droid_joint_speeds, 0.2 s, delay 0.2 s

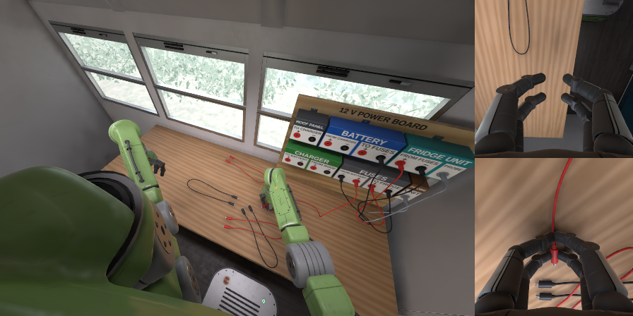R joints -29 8 43 35 146 103 -53, 507 34 16, 3 -2 -100, -63 -77 0, 0, tips 19 -3 145, 18 6 146, -18 12 146, -18 -10 146. L joints 53 -18 86 48 66 -154 14, 326 526 222, 0 0 -100, -100 -2 0, 26, tips 18 21 147, 18 -21 147, -18 -21 147, -18 21 147. Torso joints 740. Base. Camera 103 33 823, 59 26 -76, 40 -92 0

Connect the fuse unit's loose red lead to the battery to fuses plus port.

[0.00, -0.01, 0.02, 0.00, -0.01, 0.03, -0.01, 0.79, 0.000, -0.007, 0.002, 0.000, 0.009, 0.003, 0.000, 0.015, 0.002, 0.000, -0.016, 0.002, 0.00, 0.01, -0.01, 0.00, 0.00, 0.00, 0.00, 0.80, 0.000, 0.000, 0.000, 0.000, 0.000, 0.000, 0.000, 0.000, 0.000, 0.000, 0.000, 0.000, 0.001, 0.000, 0.000, 0.00]
